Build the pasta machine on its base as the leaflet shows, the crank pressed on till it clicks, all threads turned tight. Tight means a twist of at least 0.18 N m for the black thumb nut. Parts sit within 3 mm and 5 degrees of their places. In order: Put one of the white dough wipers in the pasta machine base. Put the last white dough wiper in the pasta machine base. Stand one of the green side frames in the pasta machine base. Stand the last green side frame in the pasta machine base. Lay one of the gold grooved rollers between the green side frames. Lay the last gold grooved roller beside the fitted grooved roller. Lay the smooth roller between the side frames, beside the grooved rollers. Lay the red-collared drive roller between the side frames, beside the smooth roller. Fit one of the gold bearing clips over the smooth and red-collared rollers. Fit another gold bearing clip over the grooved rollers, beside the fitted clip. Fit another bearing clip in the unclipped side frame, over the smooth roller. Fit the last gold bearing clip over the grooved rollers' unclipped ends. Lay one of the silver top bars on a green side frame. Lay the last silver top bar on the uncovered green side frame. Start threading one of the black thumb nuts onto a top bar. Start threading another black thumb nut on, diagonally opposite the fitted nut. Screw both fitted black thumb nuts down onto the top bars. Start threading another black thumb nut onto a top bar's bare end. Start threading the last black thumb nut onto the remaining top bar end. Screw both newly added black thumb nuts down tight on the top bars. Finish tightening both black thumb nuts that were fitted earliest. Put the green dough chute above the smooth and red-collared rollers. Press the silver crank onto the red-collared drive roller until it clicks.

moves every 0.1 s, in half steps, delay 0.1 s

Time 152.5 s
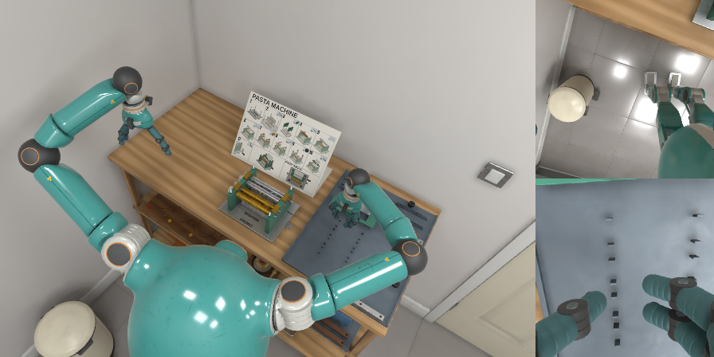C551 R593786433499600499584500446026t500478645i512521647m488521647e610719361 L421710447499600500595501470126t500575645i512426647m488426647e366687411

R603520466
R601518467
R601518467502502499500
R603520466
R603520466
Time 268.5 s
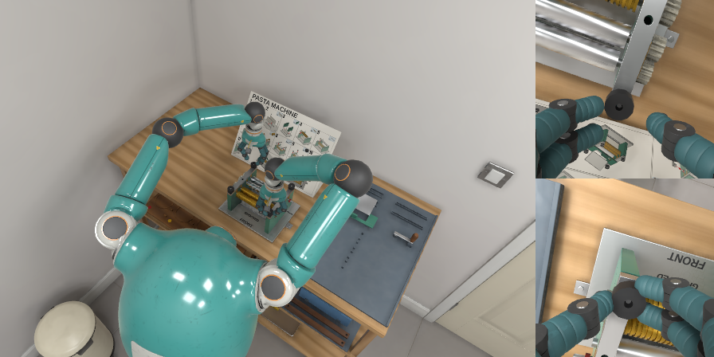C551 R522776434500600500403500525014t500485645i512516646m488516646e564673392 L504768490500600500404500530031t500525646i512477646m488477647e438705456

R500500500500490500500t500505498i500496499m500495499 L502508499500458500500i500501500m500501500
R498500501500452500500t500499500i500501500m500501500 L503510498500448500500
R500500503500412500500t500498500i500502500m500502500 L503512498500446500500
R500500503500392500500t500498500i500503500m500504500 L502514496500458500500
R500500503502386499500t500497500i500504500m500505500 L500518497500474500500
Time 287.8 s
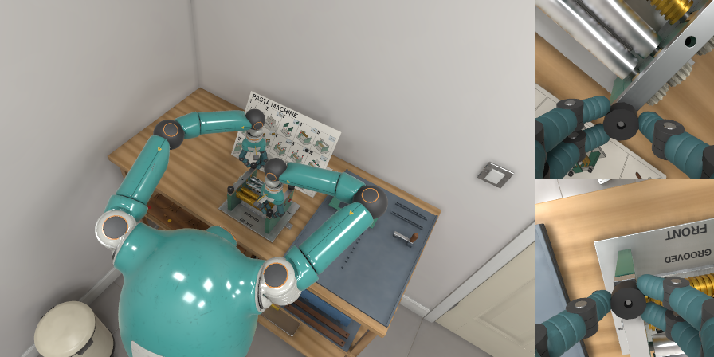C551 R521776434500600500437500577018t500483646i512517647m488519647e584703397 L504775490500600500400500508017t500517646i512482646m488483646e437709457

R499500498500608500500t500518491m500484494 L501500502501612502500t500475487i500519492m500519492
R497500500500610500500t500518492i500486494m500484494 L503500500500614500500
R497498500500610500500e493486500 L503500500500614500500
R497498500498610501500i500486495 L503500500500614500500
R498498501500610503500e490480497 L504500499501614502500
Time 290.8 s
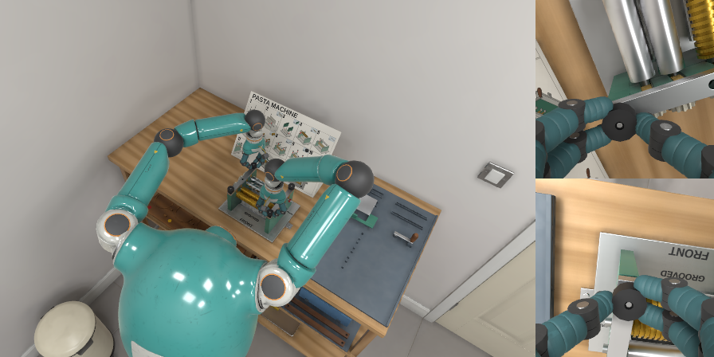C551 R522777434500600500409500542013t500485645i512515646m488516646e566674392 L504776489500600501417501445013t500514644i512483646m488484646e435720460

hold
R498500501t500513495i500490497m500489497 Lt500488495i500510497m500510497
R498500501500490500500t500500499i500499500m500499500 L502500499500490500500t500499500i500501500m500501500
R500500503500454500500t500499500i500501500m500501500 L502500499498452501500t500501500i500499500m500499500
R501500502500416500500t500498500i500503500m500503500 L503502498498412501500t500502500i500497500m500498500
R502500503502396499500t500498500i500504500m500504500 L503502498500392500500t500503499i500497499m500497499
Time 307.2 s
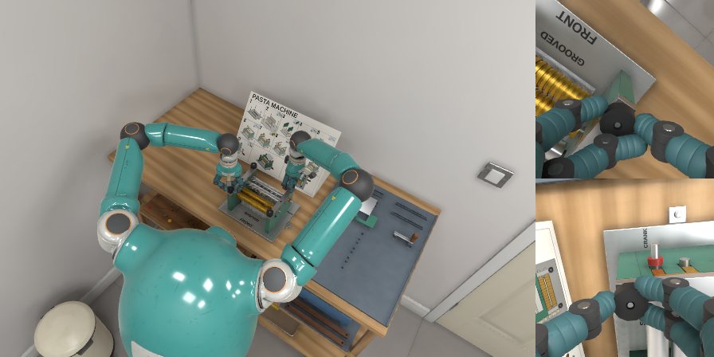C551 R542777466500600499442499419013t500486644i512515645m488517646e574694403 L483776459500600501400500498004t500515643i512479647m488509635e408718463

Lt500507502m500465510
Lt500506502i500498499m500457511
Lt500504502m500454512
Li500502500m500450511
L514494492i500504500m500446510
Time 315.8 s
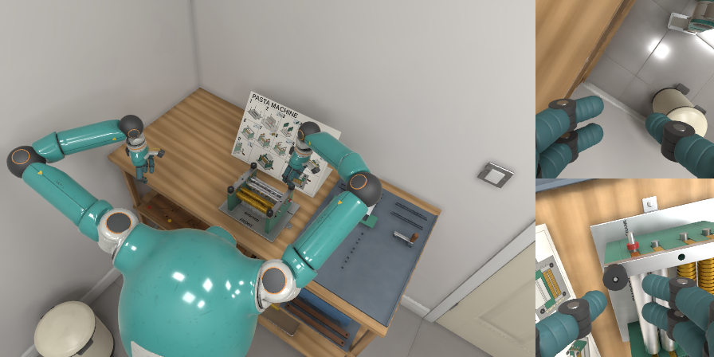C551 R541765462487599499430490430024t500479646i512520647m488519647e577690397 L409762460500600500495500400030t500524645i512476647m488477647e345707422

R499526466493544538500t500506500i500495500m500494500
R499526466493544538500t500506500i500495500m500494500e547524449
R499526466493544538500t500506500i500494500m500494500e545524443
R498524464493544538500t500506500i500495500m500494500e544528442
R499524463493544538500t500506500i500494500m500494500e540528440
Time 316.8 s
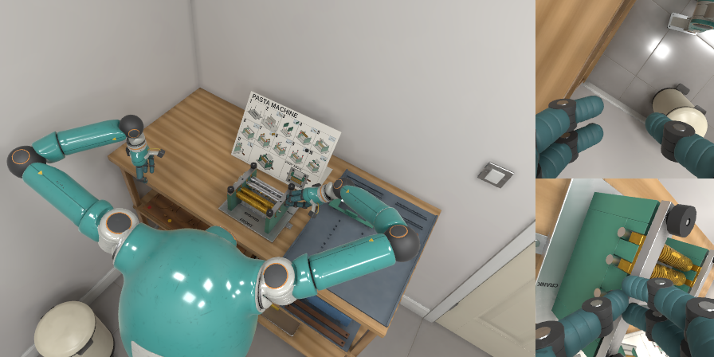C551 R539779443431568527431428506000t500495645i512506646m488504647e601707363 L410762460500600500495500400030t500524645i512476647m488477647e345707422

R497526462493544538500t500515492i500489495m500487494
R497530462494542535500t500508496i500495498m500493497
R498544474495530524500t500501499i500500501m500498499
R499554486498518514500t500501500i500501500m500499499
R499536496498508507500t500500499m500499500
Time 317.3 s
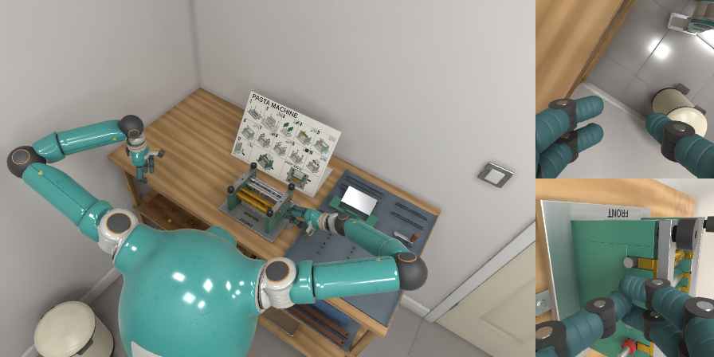C551 R538787436428552546456414527000t500496644i512505646m488503646e604714352 L410762460500600500495500400030t500524645i512476647m488477647e345707422

R499514498t500501499
Ri500499500m500498499
hold
R498500501
R485500506503500500500
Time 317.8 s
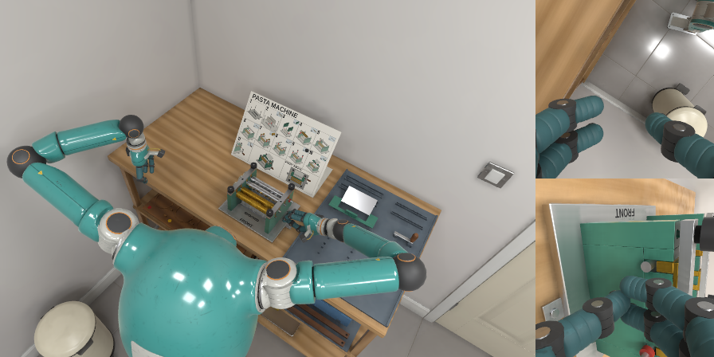C551 R538790436428551547458414529000t500495644i512505646m488503646e604716353 L410762460500600500495500400030t500524645i512476647m488477647e345707422

R472500513504500502500
R476500511
R486500508
R494500505
R495500504
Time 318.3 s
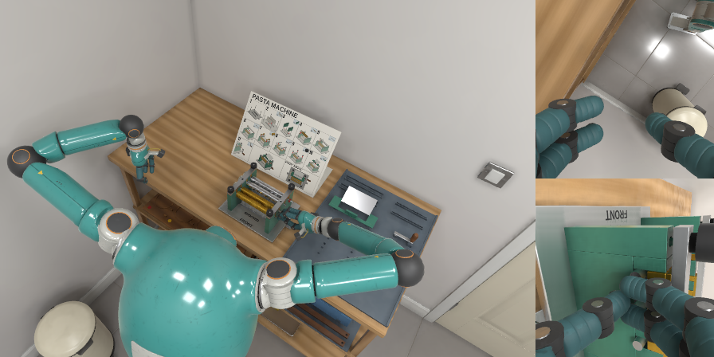C551 R533790438428549548459413527000t500495644i512505646m488503646e604718356 L410762460500600500495500400030t500524645i512476647m488477647e345707422

R497500502t500502500
hold
R510500493
R520498487499500498500
R528488484493500490500
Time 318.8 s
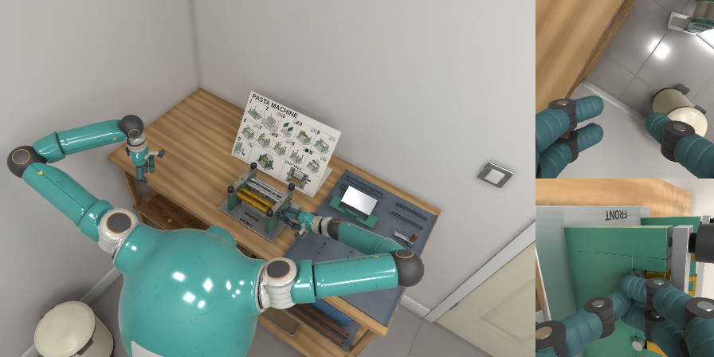C551 R534790437428549548459413527000t500496645i512505646m488504646e604718356 L410762460500600500495500400030t500524645i512476647m488477647e345707422

R530474483488500481500
R523464488485500476500
R517462492481500474500
R515462496478500471500e489466496
R515460496479500468500e490474500
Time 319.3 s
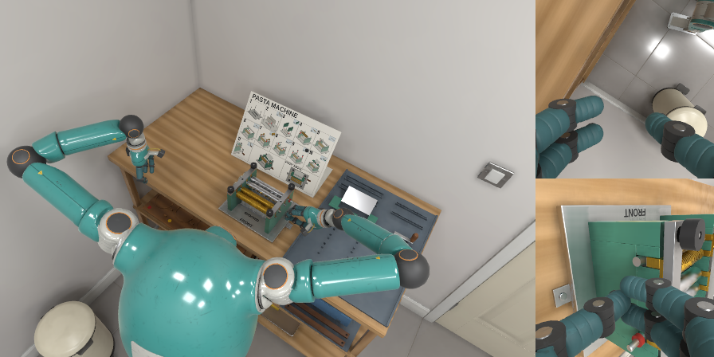C551 R541783434438568541444426537000t500496645i512505646m488504646e602707350 L410762460500600500495500400030t500524645i512476647m488477647e345707422

R518460497479500468500e494478502
R516458498479500468500t500501499e492476513
R516460498479502468500e490474523
R513460498480502470500
R513460498480500470500t500502499
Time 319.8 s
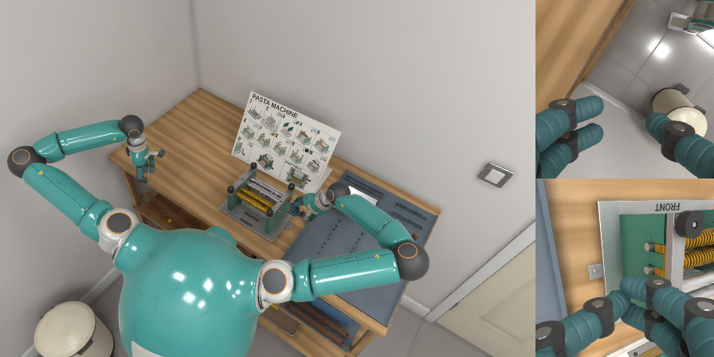C551 R546772433464590524425457550000t500495645i512505646m488504646e599699354 L410762460500600500495500400030t500524645i512476647m488477647e345707422

R513460498480500470500
R514462495479500468500
R514462495479500468500
R513462498480500470500
R512464499481500472500
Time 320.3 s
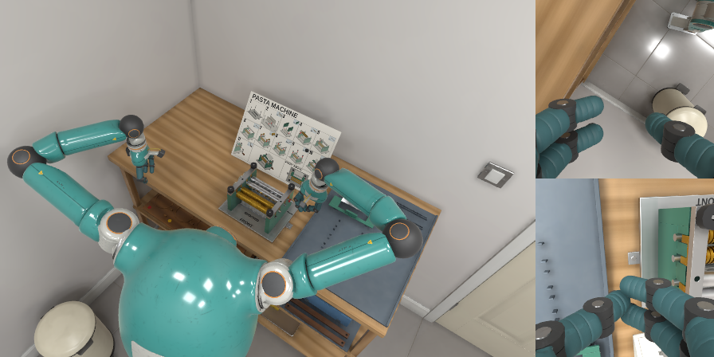C551 R551761431492599506417490555000t500495645i512505646m488504646e593689364 L410762460500600500495500400030t500524645i512476647m488477647e345707422

R508476497488500481500
R503492498494500492500
hold
hold
R520514510500482500500
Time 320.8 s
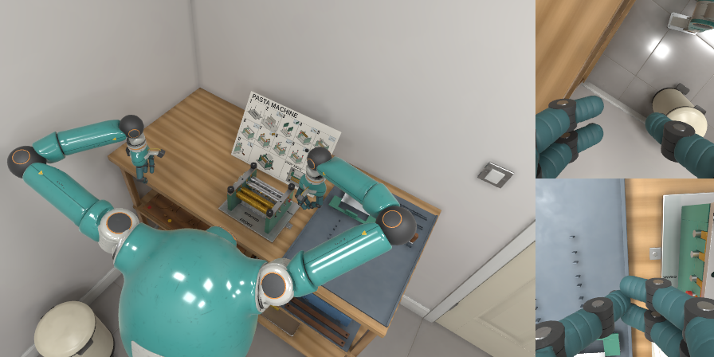C551 R552758431500600500417500555000t500495645i512505646m488504646e590686368 L410762460500600500495500400030t500524645i512476647m488477647e345707422

R543530520500462500500t500499500i500502500m500501500
R562544529500448500500t500492500i500507500m500508500
R573550533500438500500t500487501i500511501m500512501
R577552535500434500500i500510501m500512501e511526512
R577552535502432499500e511524514
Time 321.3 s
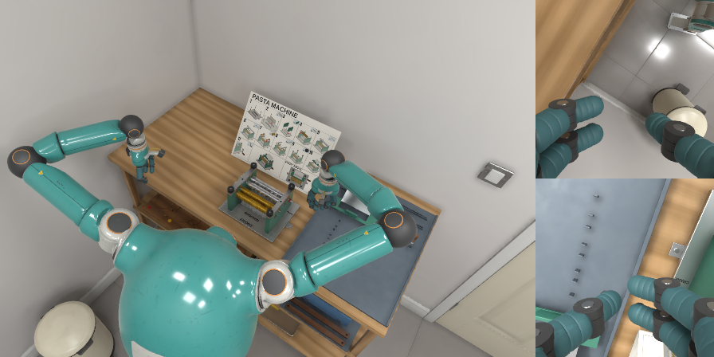C551 R566768437500600499401500517009t500486645i512512647m488512647e593692369 L410762460500600500495500400030t500524645i512476647m488477647e345707422

R577552535502432499500i500503500e508526517
R577552535502432499500t500499500 Le503496500
R575552536502432499500
R576550538502432499500
R575556533499432498500
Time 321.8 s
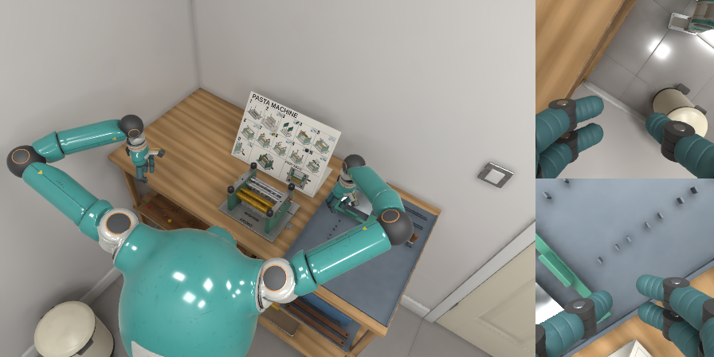C551 R586782447499600500410499456018t500482646i512517647m488517647e595699375 L410762460500600501495501400030t500524645i512476647m488477647e345706422

R574552535502434499500
R566544531502442499500
R552536523502454499500
R530520513502472499500
hold
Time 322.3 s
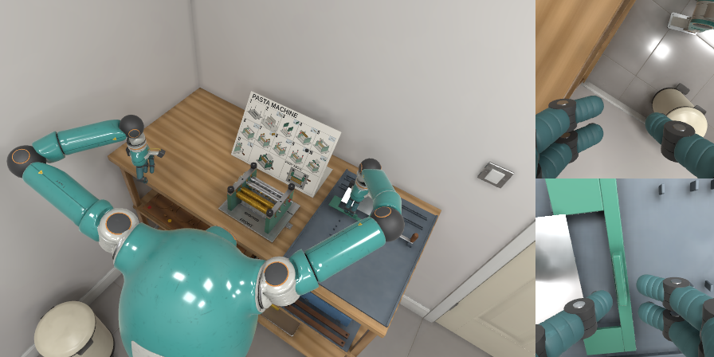C551 R603794454499600500443499418018t500482646i512517647m488517647e595710384 L410762460500600500495500400030t500524645i512476647m488477647e345706422

hold
hold
R500518500500498500500
R499536498500496500500
R499540498
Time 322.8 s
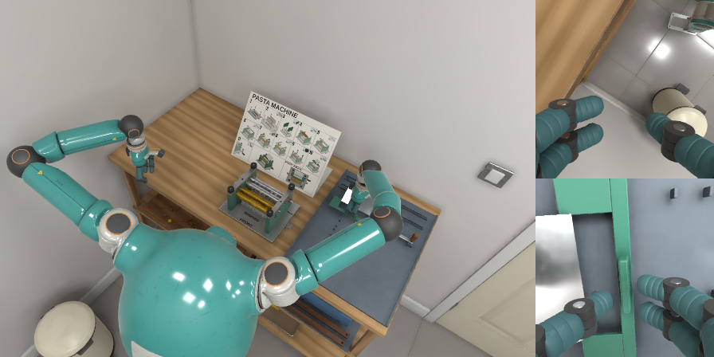C551 R604798454500600500446500416018t500482646i512517647m488517647e595712385 L410762460500600500495500400030t500524645i512476647m488477647e345706422

R499530498
R500518500
hold
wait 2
Rt500505500i500494500m500494500
hold
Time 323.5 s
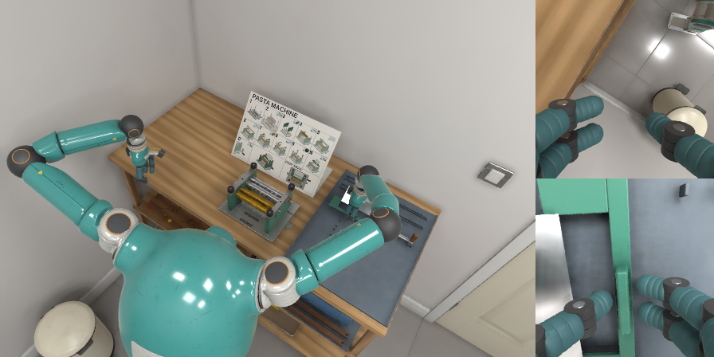C551 R603802454500600500446500416018t500482646i512517647m488517647e595714386 L410762460500600500495500400030t500524645i512476647m488477647e345706422

Rt500505500i500494500m500494500
Rt500505500i500494500m500493500
Rt500505500i500494500m500493500
Rt500501499i500498499m500498499
Rt500516492i500488494m500487494
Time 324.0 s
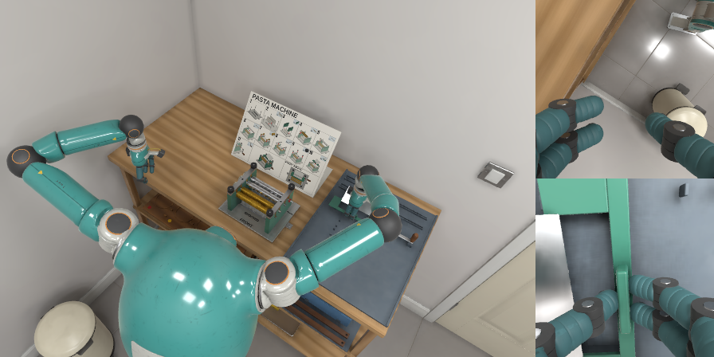C551 R603802454500600500446500416005t500488647i512510648m488509648e595714386 L410762460500600500495500400030t500524645i512476647m488477647e345706422

R500502500t500531480i500477486m500476486
Rt500539470i500469480m500468479
Rt500538471m500469480
R500484500t500537472
R500456500t500537473
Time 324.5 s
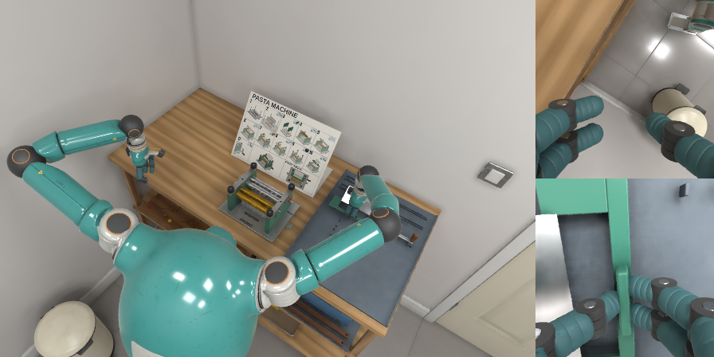C551 R603802454500600500446500416001t500490644i512508646m488508646e595714386 L410762460500600500495500400030t500524645i512476647m488477647e345706422

R494426502
R485406504
R472404509e488454494
R453414518
R432430526
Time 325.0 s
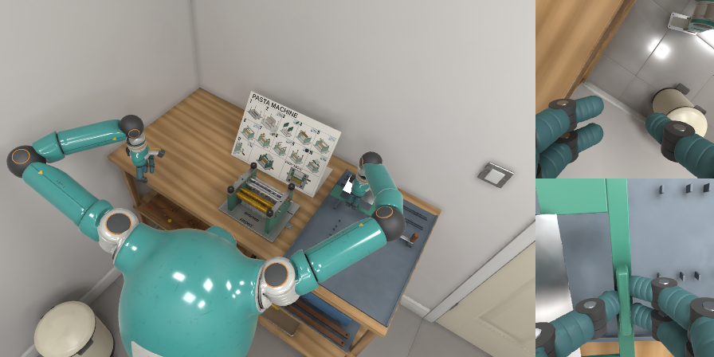C551 R600783455500600500446500416001t500490644i512508646m488508646e594706383 L410762460500600500495500400030t500524645i512476647m488477647e345706422

R417448533
R408466534
R402480536
R400488533
R399490526
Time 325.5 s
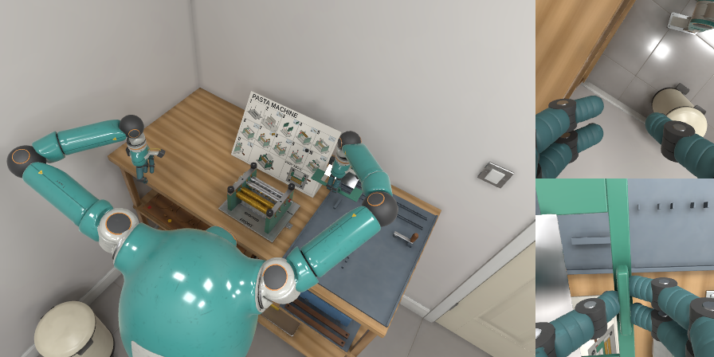C551 R576770464500600500446500416001t500490644i512508646m488508646e586699392 L410762460500600500495500400030t500524645i512476647m488477647e345706422

R397488520500502500500e461480537
R395488514e458476534
R395488507
R396492501
R395488497
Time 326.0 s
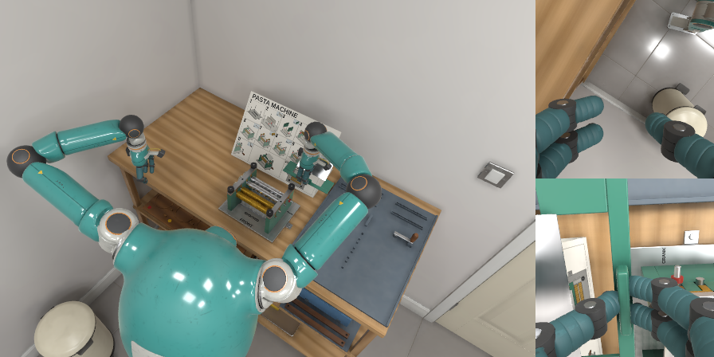C551 R548768468501600500445500416001t500490644i512508646m488508646e575694402 L410762460500600500495500400030t500524645i512476647m488477647e345707422

R397488490
R395488487
R395490487
R412506489500502500500e455488524
R444530492e468500521
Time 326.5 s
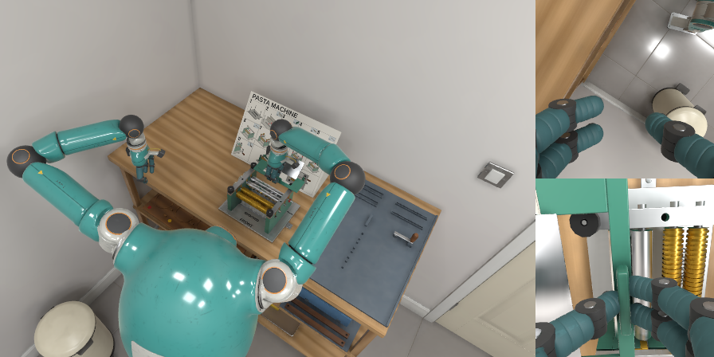C551 R520765466501600500445500416001t500490644i512508646m488508646e563690408 L410762460500600500495500400030t500524645i512476647m488477647e345706422

R472536496e484508515 L500500500
R492522499e496508508
hold
hold
hold
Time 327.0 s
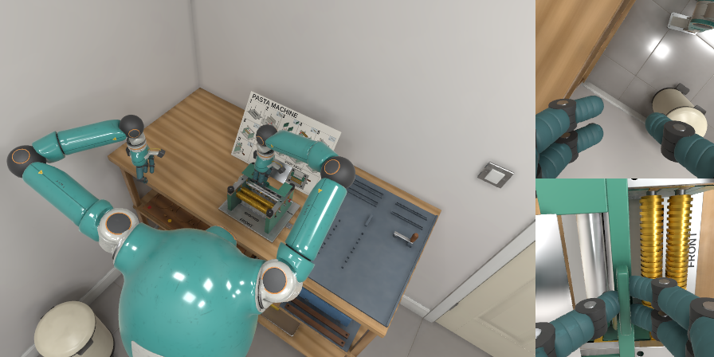C551 R515771465501600500445500417001t500490644i512508646m488508646e561691411 L410762460500600500495500400030t500524645i512476647m488477647e345706422

hold
R496508491495500504500
R490514483493500508500
R492518486
R496518495498500501500
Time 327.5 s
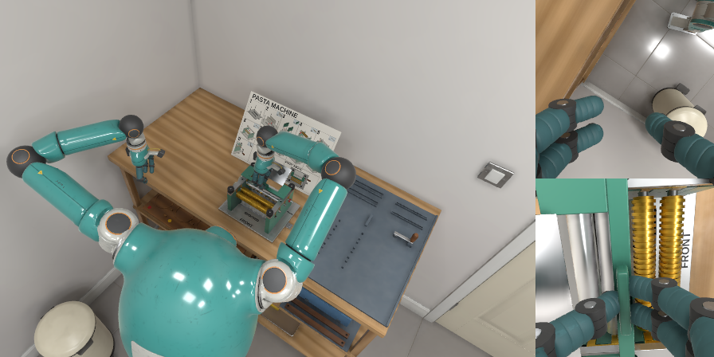C551 R513772463498600497445496417001t500490644i512508646m488508646e562692411 L409762460500600500495500400030t500524645i512476647m488477647e345706422

R499518498
R500516500
R500510500
hold
hold
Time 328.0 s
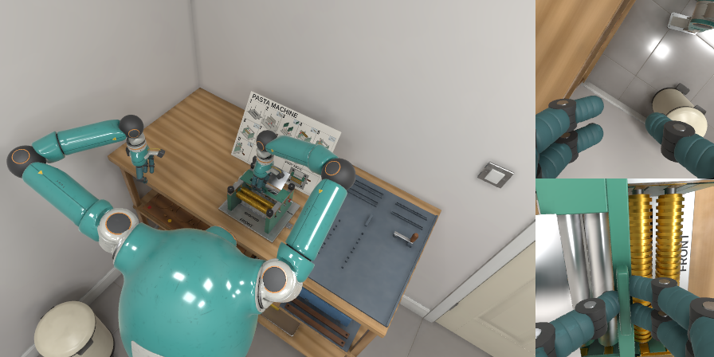C551 R513776462497600496445495417001t500490644i512508646m488508646e562694412 L410762460500600500495500400030t500524645i512476647m488477647e345706422

hold
Rt500520489i500483492m500483491
Rt500499500i500499500m500499500
Rt500499500i500501500m500501500
Rt500498500i500503500m500502500
Rt500498500i500504500m500503500
Rt500492500i500509500m500510500
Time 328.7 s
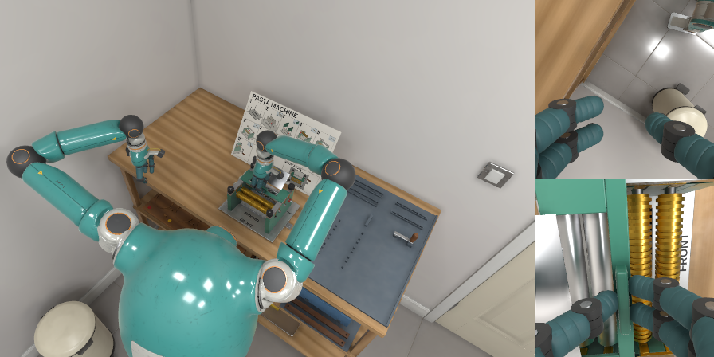C551 R513776462497600496445495417007t500487645i512511647m488511647e562694412 L409762460500600500495500400030t500524645i512476647m488477647e345706422

Rt500491500
Rt500495500i500506500
Ri500503500
hold
R500482500t500500501
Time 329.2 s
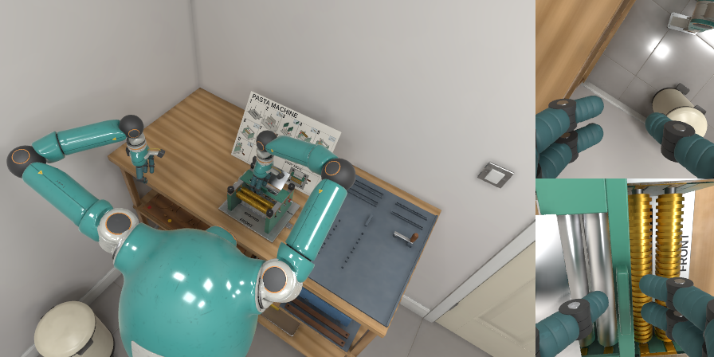C551 R513776462497600496445495417023t500479645i512519647m488520647e562694412 L409762460500600500495500400030t500524645i512476647m488477647e345706422

R502452499
R523446490500514500500
R559470475499536498500
R588496461499552498500
R600514457499558498500e562488436
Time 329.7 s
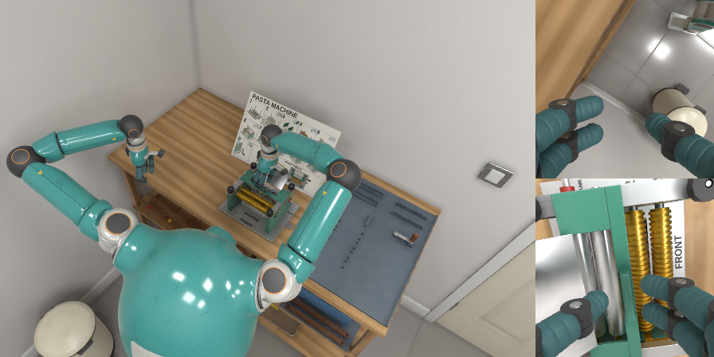C551 R519768460497600497435496424024t500479646i512520647m488520647e566690406 L409762460500600500495500400030t500524645i512476647m488477647e345706422

R602524456499560498500e557494437
R601526458499560498500e554502439
R601528461498560497500e551508441
R602524463499562496500e547510439
R605524466500562497500e543512440
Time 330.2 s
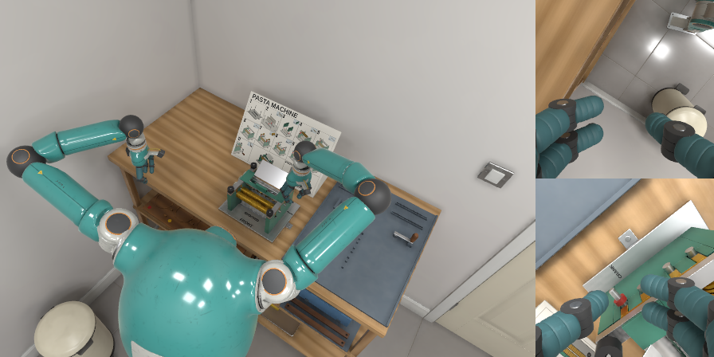C551 R546774448497600497405497470024t500479646i512520647m488520647e582689389 L409762460500600500495500400030t500524645i512476647m488477647e345707422

R604524469500560497500e539516443
R605528470499560498500e541530444
R607526472499562498500e539534448
R608524476499562498500e531528454
R606526478500560497500e528532461
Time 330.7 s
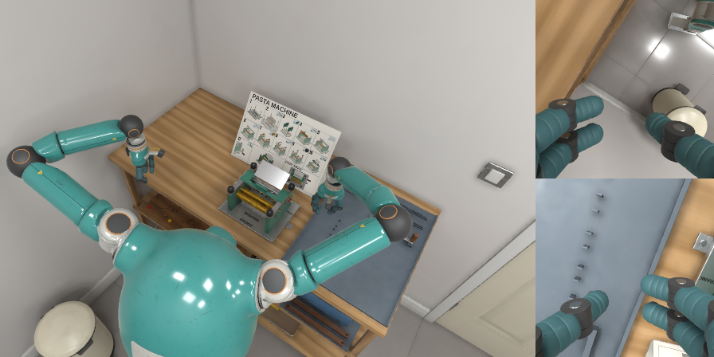C551 R574780440498600498404498527024t500479646i512520647m488520647e593695373 L409762460500600500495500400030t500524645i512476647m488477647e345706422

R608524481500562497500e525530464
R610526482500562497500
R608524486500560497500
R607526489499560498500
R607526492499560498500
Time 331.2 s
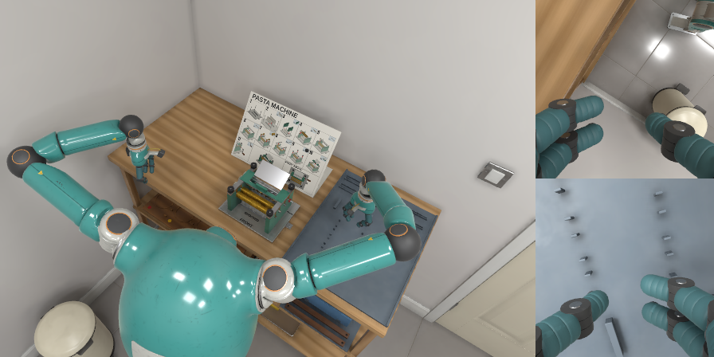C551 R606788435499600499438500578024t500479646i512520647m488520647e599704366 L410762460500600500495500400030t500524645i512476647m488477647e345707422

R608526494502560499500
R609524495502560499500
R609524498502560499500
R600522500500556497500
R587520499500548497500
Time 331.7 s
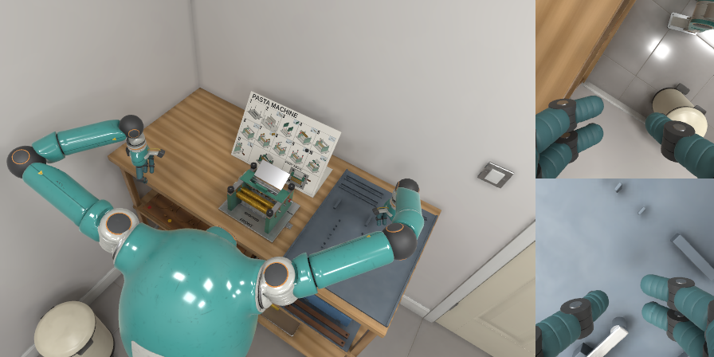C551 R632794433499600500484500599024t500479646i512520647m488520647e600710371 L410762460500600500495500400030t500524645i512476647m488477647e345707422

R562514499500534497500
R528506501
hold
R500498500
hold
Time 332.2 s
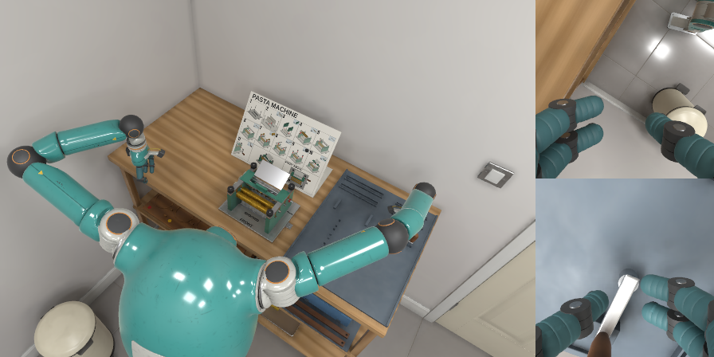C551 R645797433500600500509500600024t500479646i512520647m488520647e599717379 L409762460500600500495500400030t500524645i512476647m488477647e345707422

R502512499
R501530502
R501540504500498500500
R500538503
R500528500
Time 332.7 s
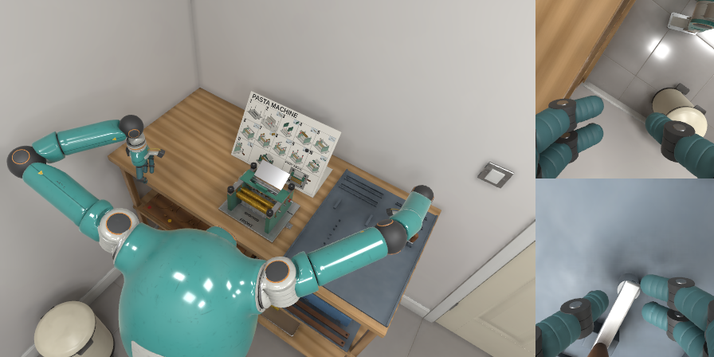C551 R646803434500600500509500600024t500479646i512520647m488520647e599721380 L410762460500600500495500400030t500524645i512476647m488477647e345707422

hold
hold
hold
hold
Rt500505500i500496500m500495500
Rt500506500i500495500m500494500
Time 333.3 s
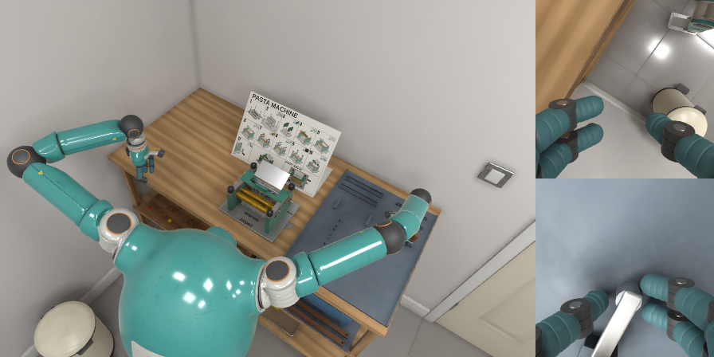C551 R646806433500600500509500600023t500479646i512520647m488520647e599721381 L409762460500600500495500400030t500524645i512476647m488477647e345707422

Rt500506500i500495500m500494500
Rt500506500i500495500m500494500
Rt500506500i500495500m500494500
Rt500501499i500494499m500498499
Ri500494500
